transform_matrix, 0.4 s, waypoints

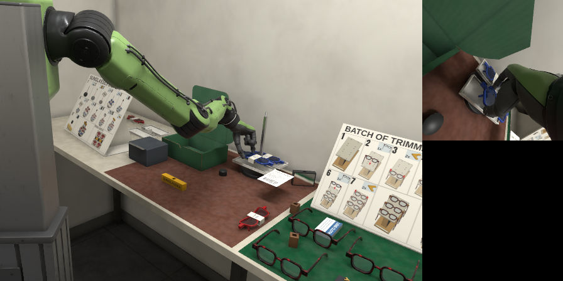R 462 -656 87, -32 -28 -90, 64 -77 1, 31, tips 15 15 124, 15 76 125, 6 45 63, -11 43 55. Base. Camera -755 -343 578, 93 -13 -34, -11 -99 7
matrix: 0.699 0.638 -0.321 0.462 0.573 -0.770 -0.283 -0.656 -0.428 0.014 -0.904 0.087; gripper: 0.031; thumb: 0.015 0.015 0.124; index: 0.015 0.076 0.125; middle: 0.006 0.045 0.063; ring: -0.011 0.043 0.055
base: 0.000 0.000 0.000

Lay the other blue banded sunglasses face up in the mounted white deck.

matrix: 0.690 0.654 -0.310 0.472 0.592 -0.757 -0.279 -0.657 -0.416 0.009 -0.909 0.081; gripper: 0.016; thumb: 0.016 0.029 0.122; index: 0.016 0.063 0.123
base: 0.000 0.000 -0.001
